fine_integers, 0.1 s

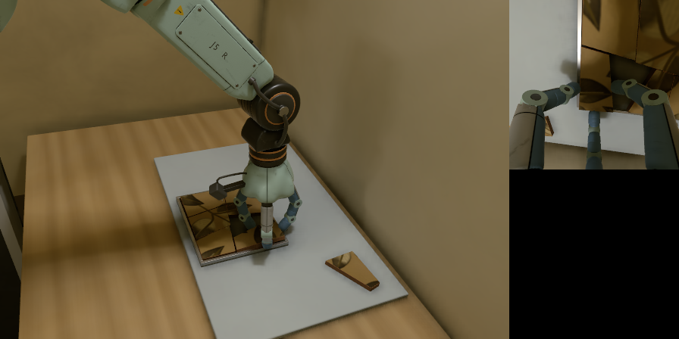R 530 -66 34, 4 -8 -100, 51 86 -5, 47, tips 0 -30 147, 30 17 147, -26 15 147. Base. Camera 218 -543 580, 40 70 -59, 88 -46 6
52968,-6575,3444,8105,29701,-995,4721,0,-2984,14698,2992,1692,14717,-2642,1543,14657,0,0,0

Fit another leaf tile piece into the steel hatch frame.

52962,-6575,3466,8106,29703,-996,5341,0,-3384,14698,3392,1892,14717,-3042,1743,14657,-4,0,0
